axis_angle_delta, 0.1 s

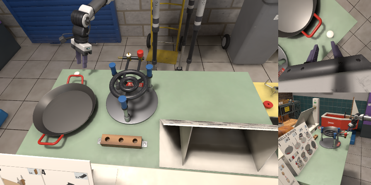R 641 -569 77, 28 -24 -93, -64 -76 1, 42. Base. Camera 1257 -210 616, -61 -7 -79, -3 100 -7

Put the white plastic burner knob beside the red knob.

position: 0.9 -3.2 -2.2; rotation: -0.24 -0.21 -0.95 1.6
